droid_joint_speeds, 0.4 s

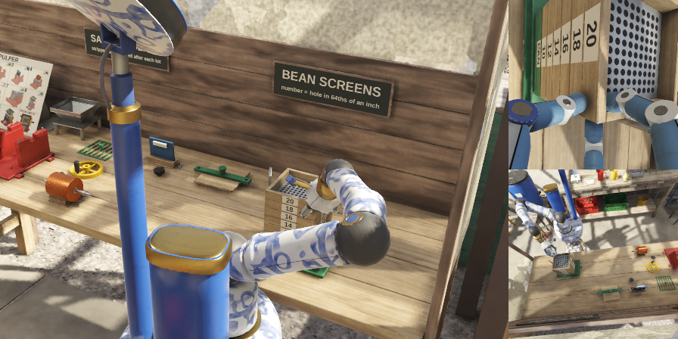R joints -65 -62 -77 135 -58 37 50, 432 -132 1011, 61 27 -74, 71 -59 38, 14, tips 0 -15 144, 13 8 144, -12 8 144. Torso joints 520. Base. Camera -954 -301 1859, 86 21 -47, 25 -97 3

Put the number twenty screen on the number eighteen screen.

[0.01, -0.01, 0.00, 0.00, 0.00, -0.01, 0.00, 0.86, 0.000, -0.022, 0.006, 0.036, 0.018, 0.018, -0.029, 0.016, 0.012, 0.000, 0.000, 0.000, 0.000]
